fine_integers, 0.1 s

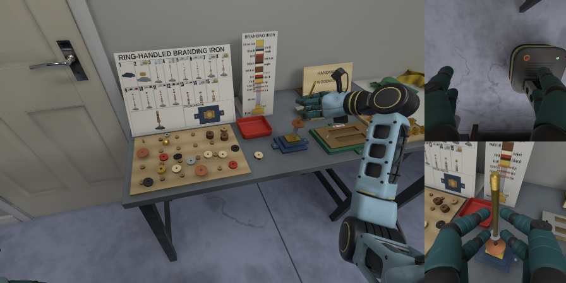R 572 -405 953, 79 30 -53, 35 -94 1, 12, tips 19 -14 131, 19 14 131, -19 15 131, -19 -15 131. L 251 369 789, 0 0 -100, 0 -100 0, 112, tips 19 66 131, 19 -66 131, -19 -66 131, -19 66 131. Base. Head -12 45. Camera 132 -17 1302, 69 -15 -71, -21 -98 0
57165,-40491,95345,-25632,-4739,-14259,1164,1859,-1402,13128,1857,1381,13116,-1857,1463,13118,-1857,-1465,13118,25070,36936,78868,31400,3,-31,11170,1856,6610,13104,1857,-6608,13104,-1857,-6608,13104,-1857,6613,13102,0,0,0,-2079,7844

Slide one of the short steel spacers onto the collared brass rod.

57160,-40458,94284,-25666,-4739,-14219,1197,1858,-1421,13134,1857,1412,13126,-1857,572,12818,-1857,-568,12725,25070,36925,78868,31404,0,-16,11170,1856,6610,13104,1857,-6608,13104,-1857,-6608,13104,-1857,6614,13101,-6,-2,-4,-2074,7844
